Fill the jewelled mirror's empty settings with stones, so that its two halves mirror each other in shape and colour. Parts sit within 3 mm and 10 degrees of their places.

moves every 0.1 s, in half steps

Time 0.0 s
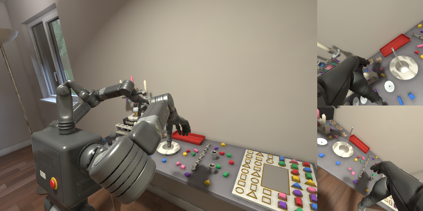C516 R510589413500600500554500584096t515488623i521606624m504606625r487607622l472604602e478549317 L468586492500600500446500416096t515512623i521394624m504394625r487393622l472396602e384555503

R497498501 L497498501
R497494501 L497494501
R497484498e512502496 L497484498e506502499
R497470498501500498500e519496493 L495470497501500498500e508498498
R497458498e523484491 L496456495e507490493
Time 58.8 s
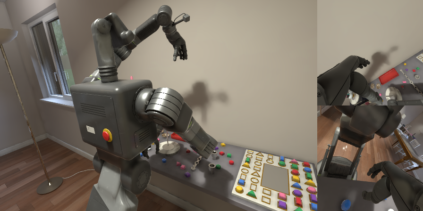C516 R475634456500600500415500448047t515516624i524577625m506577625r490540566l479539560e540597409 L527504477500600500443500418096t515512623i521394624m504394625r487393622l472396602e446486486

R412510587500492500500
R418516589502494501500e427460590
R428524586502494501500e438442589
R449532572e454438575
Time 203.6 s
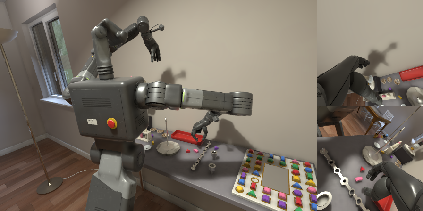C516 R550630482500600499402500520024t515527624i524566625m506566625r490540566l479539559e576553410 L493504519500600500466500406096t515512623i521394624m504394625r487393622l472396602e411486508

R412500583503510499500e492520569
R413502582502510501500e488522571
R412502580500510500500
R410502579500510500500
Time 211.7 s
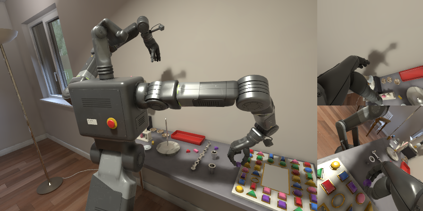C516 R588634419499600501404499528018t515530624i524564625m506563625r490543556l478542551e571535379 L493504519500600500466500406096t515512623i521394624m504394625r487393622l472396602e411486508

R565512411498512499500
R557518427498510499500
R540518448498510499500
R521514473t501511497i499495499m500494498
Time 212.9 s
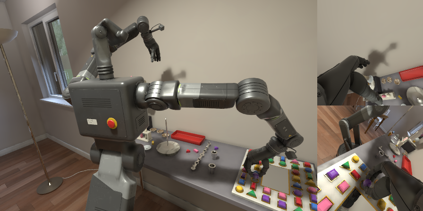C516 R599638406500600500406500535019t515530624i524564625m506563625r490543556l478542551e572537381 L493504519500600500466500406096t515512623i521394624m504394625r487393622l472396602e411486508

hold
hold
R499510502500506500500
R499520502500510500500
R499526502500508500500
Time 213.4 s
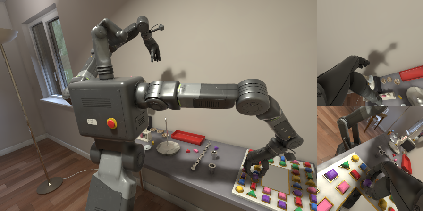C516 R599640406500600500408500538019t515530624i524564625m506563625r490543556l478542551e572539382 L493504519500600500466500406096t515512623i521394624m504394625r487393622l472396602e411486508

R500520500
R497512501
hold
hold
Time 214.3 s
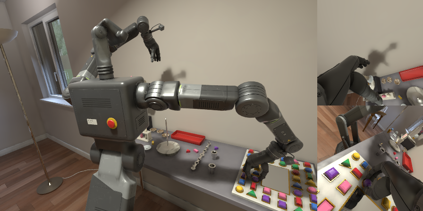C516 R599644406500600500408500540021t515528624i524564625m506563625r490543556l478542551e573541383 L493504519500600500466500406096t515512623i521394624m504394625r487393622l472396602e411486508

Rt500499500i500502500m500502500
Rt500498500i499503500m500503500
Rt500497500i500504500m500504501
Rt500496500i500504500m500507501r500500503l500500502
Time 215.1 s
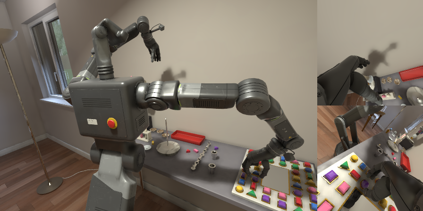C516 R599638406500600500409500542032t515524624i524570625m506572625r490541563l478540557e572538381 L493504519500600500466500406096t515512623i521394624m504394625r487393622l472396602e411486508

R495420487500526500500m500498500r500498503e475448447
R495444489500522500500r500500502l500500502
R496474495m500499500
hold
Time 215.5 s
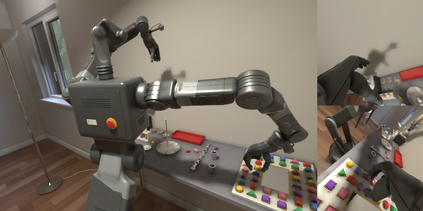C516 R599629404501600500415501552031t515524624i524570625m506570625r490540566l478539559e568530373 L493504518500600500466500406096t515512623i521394624m504394625r487393622l472396602e411486508

hold
hold
hold
R495466482500514500500t500497500i500503500m500503500
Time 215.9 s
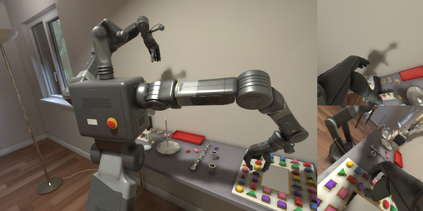C516 R599629404500600500415500553031t515524624i524570625m506570625r490540566l478539559e569530373 L493504519500600500466500406096t515512623i521394624m504394625r487393622l472396602e411486508

R493438464502526501500t500491500i500509500m500508500e468462452
R492426458503532499500t500486500i500514500m500513500e458460438
R490442472502526501500m500511500e463478448
R495464487500516500500e477490470
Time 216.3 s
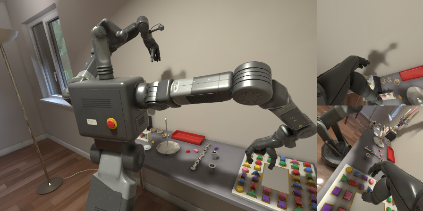C516 R598617397500600501426500568058t515510624i524583625m506583625r490540566l478539559e562523363 L493504518500600500466500406096t515512623i521394624m504394625r487393622l472396602e411486508

hold
hold
hold
R499498502
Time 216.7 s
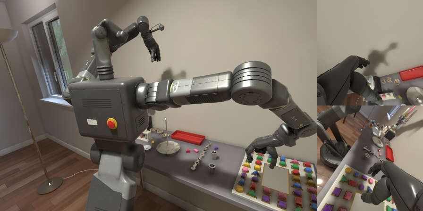C516 R598616397500600501427500569060t515509624i524584625m506584625r490540566l478539559e560523362 L493504519500600500466500406096t515512623i521394624m504394625r487393622l472396602e411486508

hold
hold
hold
hold
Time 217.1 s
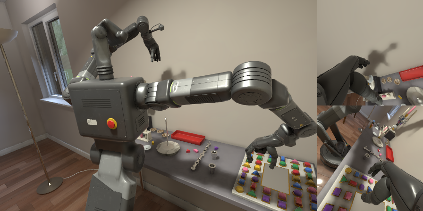C516 R598616397500600501427500569060t515509624i524584625m506584625r490540566l478539559e560523362 L493504518500600500466500406096t515512623i521394624m504394625r487393622l472396602e411486508

hold
hold
hold
hold
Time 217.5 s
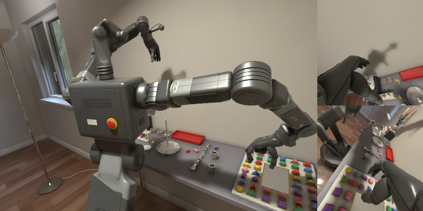C516 R598616397500600501427500568060t515509624i524584625m506584625r490540566l478539559e560523362 L493504519500600500466500406096t515512623i521394624m504394625r487393622l472396602e411486508

hold
hold
hold
hold
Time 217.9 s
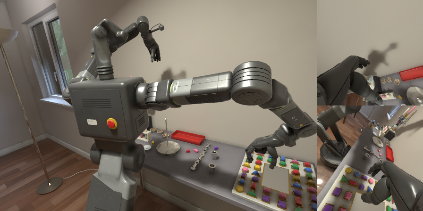C516 R598616397500600501427500568060t515509624i524584625m506584625r490540566l478539559e560523362 L493504519500600500466500406096t515512623i521394624m504394625r487393622l472396602e411486508

done
